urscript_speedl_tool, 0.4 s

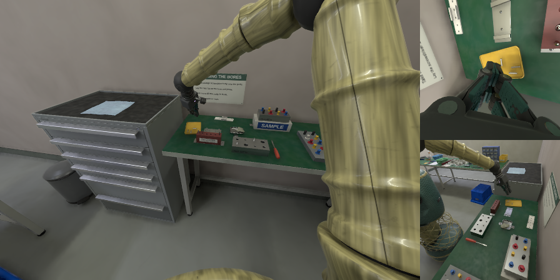R -90 330 748, 8 84 53, -53 49 -69, 0. Base. Camera 465, 0 57 82, 100 0 0

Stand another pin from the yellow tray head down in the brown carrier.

speedl(in_tool([-0.014, 0.012, 0.040, -0.15, -0.02, -0.11]), a=5)
rq_move(196)
set_base([0.000, 0.000, 0.000])
